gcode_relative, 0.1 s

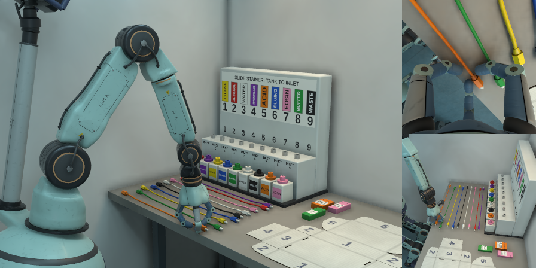R 339 -95 0, 11 0 -99, 45 -89 5, 26, tips 0 -21 132, 18 10 132, -18 10 132. Base. Camera -595 -1218 610, 63 75 -21, 76 -65 0

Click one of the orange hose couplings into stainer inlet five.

G91 G1 X0.0 Y0.0 Z0.0 A0.0 B0.0 C0.0 S16.5
M100 (thumb) 0.0 2.4 0.1
M100 (middle) -1.6 -0.3 -0.2
